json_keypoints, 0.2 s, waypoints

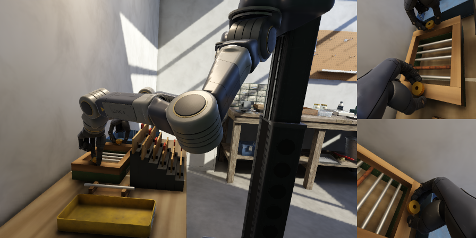R 536 -26 81, 0 1 -100, 100 -5 0, 32, tips 14 23 124, 24 70 126, 6 71 126, -10 40 65, -22 39 58. L 531 178 80, 0 1 -100, -60 80 1, 32, tips 15 -23 124, 24 -71 126, 7 -70 125, -10 -40 65, -22 -39 59. Base. Camera 209 765 369, 9 -97 -21, -99 -10 7
{"right": {"points": [536.4, -27.0, 201.3, 510.0, -24.6, 81.4, 562.2, -27.4, 81.2], "thumb": [14.3, 23.3, 124.1], "index": [24.3, 70.5, 125.8], "middle": [6.4, 70.7, 125.6], "ring": [-10.0, 40.4, 65.2], "little": [-21.7, 39.4, 57.7]}, "left": {"points": [530.7, 176.0, 200.5, 515.2, 198.4, 80.8, 546.5, 156.9, 80.2], "thumb": [15.4, -23.5, 124.4], "index": [23.9, -70.5, 125.6], "middle": [6.5, -70.5, 125.3], "ring": [-9.7, -39.9, 64.6], "little": [-21.6, -39.1, 59.4]}, "base": [0.0, 0.0, 0.000]}

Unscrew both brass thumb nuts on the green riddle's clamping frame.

{"right": {"points": [536.7, -24.8, 200.7, 512.7, -12.9, 80.8, 559.5, -36.8, 80.6], "thumb": [13.6, 23.7, 124.2], "middle": [6.4, 71.4, 125.5], "ring": [-10.1, 40.3, 65.3], "little": [-21.7, 39.4, 59.7]}, "left": {"points": [532.4, 176.7, 201.6, 526.6, 202.6, 81.7, 538.4, 151.8, 81.5], "thumb": [15.6, -23.9, 124.4], "index": [23.8, -70.6, 125.6], "middle": [6.5, -70.2, 125.3], "ring": [-9.7, -39.9, 66.0], "little": [-21.5, -38.6, 59.7]}, "base": [0.0, 0.1, 0.000]}
